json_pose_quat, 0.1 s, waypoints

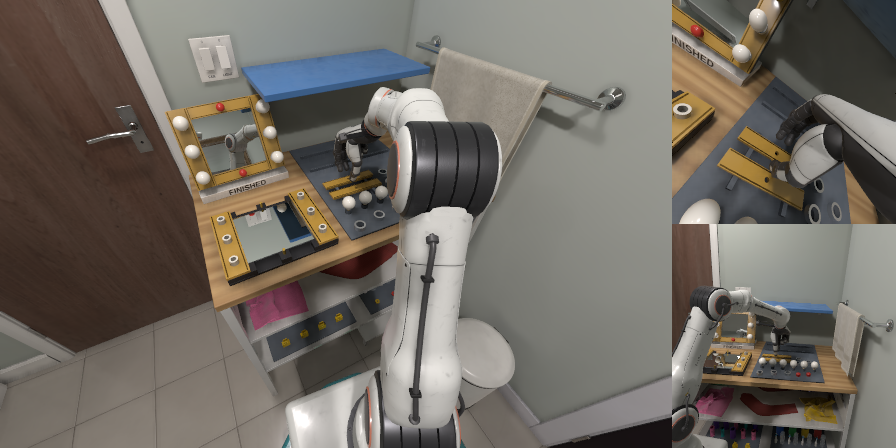R 730 -168 65, 4 1 -100, 99 13 4, 42, tips 21 35 176, 33 98 179, 9 98 178, -14 57 94, -30 55 84. Base. Head -20 45. Camera 18 128 584, 67 -24 -71, -34 -94 0
{"arm": {"position": [0.730, -0.168, 0.065], "rotation": [0.011, 0.661, 0.750, 0.014], "gripper": 0.042, "thumb": [0.021, 0.035, 0.176], "index": [0.033, 0.098, 0.179], "middle": [0.009, 0.098, 0.178], "ring": [-0.014, 0.057, 0.094], "little": [-0.030, 0.055, 0.084]}, "base": [0.000, 0.000, 0.000], "head": [-0.342, 0.784]}

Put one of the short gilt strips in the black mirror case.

{"arm": {"position": [0.736, -0.172, 0.050], "rotation": [0.009, 0.668, 0.744, 0.015], "thumb": [0.021, 0.035, 0.177], "little": [-0.030, 0.056, 0.085]}, "head": [-0.341, 0.784]}
